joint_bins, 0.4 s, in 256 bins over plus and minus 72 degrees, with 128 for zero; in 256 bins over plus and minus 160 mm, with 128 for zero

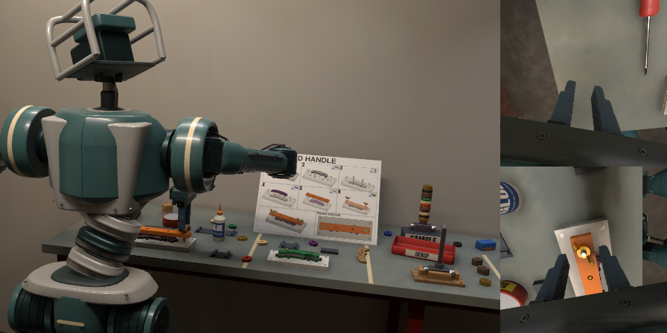R joints 79 35 -92 120 -103 87 -5, 355 -92 881, 1 0 -100, -100 -1 -1, 40. L joints 55 54 -55 107 73 -100 25, 439 274 902, 0 -1 -100, -35 -94 1, 22. Torso joints 386. Base. Camera -1073 -529 1388, 96 16 -21, 17 -98 5

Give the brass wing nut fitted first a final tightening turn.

133 111 128 120 133 129 75 128 128 128 128 128 128 128 128 52 128 128 128 128
